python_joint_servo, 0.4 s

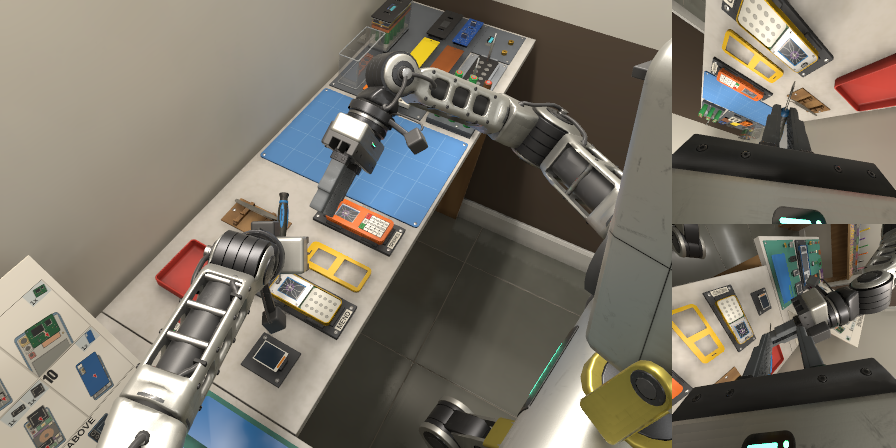R joints 75 37 -55 91 -62 77 -136, 460 -42 206, -12 81 -57, -7 57 82, 35. L joints 109 35 -110 104 99 -40 17, 497 17 122, 31 -55 -77, 79 61 -11, 10. Torso joints 304. Base. Camera 160 307 759, 38 -48 -79, -76 -65 3
right.servo_j([1.315, 0.650, -0.963, 1.584, -1.079, 1.350, -2.365])
right.gripper.move(0.035)
left.servo_j([1.907, 0.615, -1.912, 1.809, 1.737, -0.691, 0.289])
left.gripper.move(0.010)
torso.move(0.304)
base.move(0.000, 0.000, 0.000)

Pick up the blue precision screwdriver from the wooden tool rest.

right.servo_j([1.313, 0.654, -0.964, 1.590, -1.083, 1.347, -2.363])
left.servo_j([1.795, 0.775, -1.770, 1.868, 1.916, -0.720, -0.199])
left.gripper.move(0.000)
